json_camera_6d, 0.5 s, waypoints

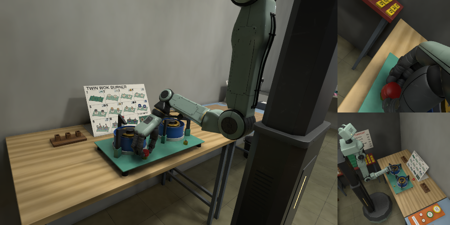R -104 174 854, -11 95 30, -74 12 -66, 26, tips 19 33 148, 30 78 149, 9 80 149, -13 52 68. Base. Camera 503, 10 -95 -30
{"arm": {"position": [-0.104, 0.174, 0.854], "rotation": [0.663, 0.291, -0.690, -0.741, 0.122, -0.661], "gripper": 0.026, "thumb": [0.019, 0.033, 0.148], "index": [0.030, 0.078, 0.149], "middle": [0.009, 0.080, 0.149], "ring": [-0.013, 0.052, 0.068]}, "base": [0.000, 0.000, 0.000]}

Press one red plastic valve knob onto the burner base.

{"arm": {"position": [-0.104, 0.181, 0.856], "rotation": [0.664, 0.285, -0.692, -0.741, 0.126, -0.659], "gripper": 0.011, "thumb": [0.025, 0.075, 0.130], "index": [0.028, 0.058, 0.142], "middle": [0.007, 0.059, 0.140], "ring": [-0.013, 0.052, 0.068]}, "base": [0.000, 0.000, 0.000]}
